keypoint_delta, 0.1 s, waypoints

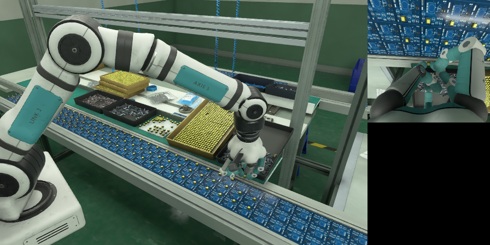R 171 528 618, 6 99 11, -8 -11 99, 27, tips 0 27 99, 26 -9 109, 6 9 147, -16 21 108, -11 -4 147. Base. Camera 565, -1 49 87, 100 2 0

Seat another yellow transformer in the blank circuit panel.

R505522495500499502504501494t500500500i500500500m500499500r500500501l500500499 B499500500
